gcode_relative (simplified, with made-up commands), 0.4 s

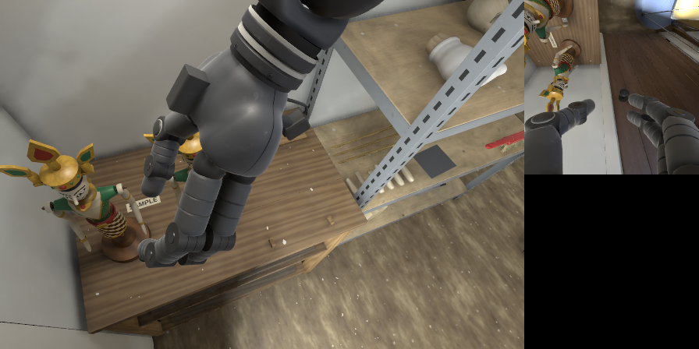R 672 21 507, -8 60 -79, -98 9 16, 55, tips 0 -39 177, 15 38 179, -15 38 178. Base. Camera 531 5 801, 41 -29 -87, -44 -89 9

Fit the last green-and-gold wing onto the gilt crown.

G91 G1 X-33.8 Y-16.3 Z-2.0 A0.0 B0.0 C0.0 S54.6
